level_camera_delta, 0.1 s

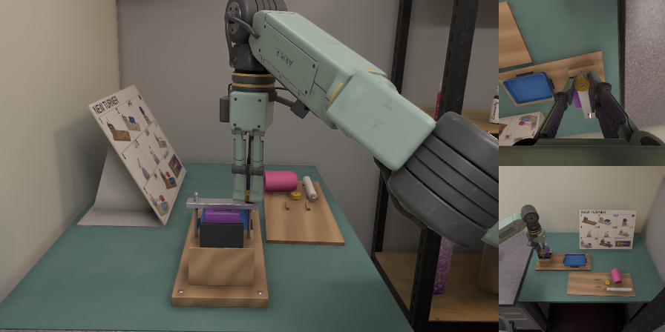R 8 222 672, 0 100 0, -19 0 -98, 23. Base. Camera 392, 1 27 96, 100 -3 0

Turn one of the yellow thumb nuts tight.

R500500500500555500488
